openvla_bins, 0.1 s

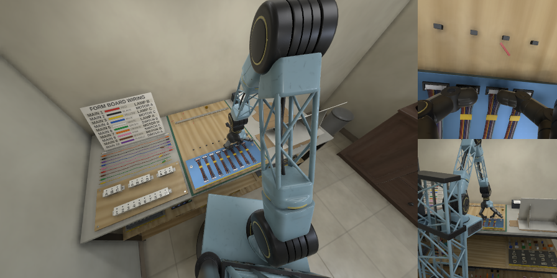R 178 45 954, 10 55 83, 88 -44 18, 27, tips 0 -26 157, 30 119 162, 0 24 160, -30 123 158. Base. Head 7 54. Camera 828, 0 -59 -81

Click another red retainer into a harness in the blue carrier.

128 129 130 128 128 128 45 128 128 128 128 128 128 128 128 128 128 128 128 128 128 128 128 128
